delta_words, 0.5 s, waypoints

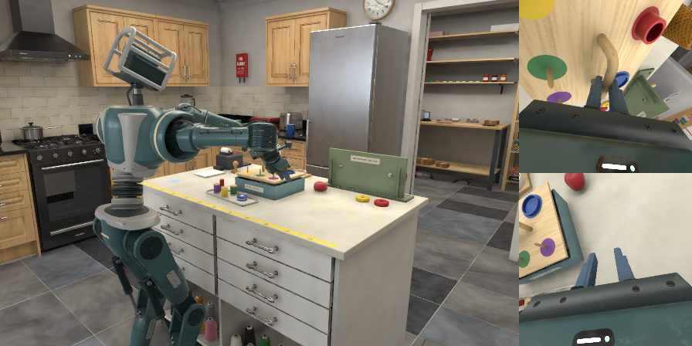R 109 379 1493, 44 77 47, 62 12 -78, 30. L 58 380 1763, 56 83 7, 60 -46 66, 13. Base. Camera 512, 0 23 97, 100 0 0

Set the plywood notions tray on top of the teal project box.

R left 1 L down 18 tipaway 0 close 6 B500500500
